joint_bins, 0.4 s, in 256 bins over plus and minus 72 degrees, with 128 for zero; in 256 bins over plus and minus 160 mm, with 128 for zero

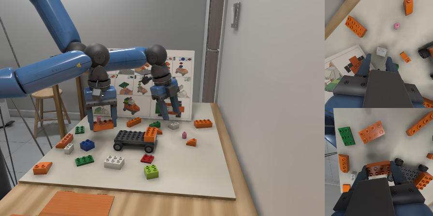R joints -37 10 97 0 -106 -85, 413 31 68, 0 1 -100, 85 52 0, 63. L joints -6 21 79 -7 -86 -33, 616 183 66, 24 9 -97, -60 -77 -22, 45. Torso joints 705. Base. Camera 743 -614 396, -18 92 -36, 98 20 1

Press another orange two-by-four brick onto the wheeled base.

138 145 111 128 128 55 144 132 109 160 135 108 137 192 128 128 128 128
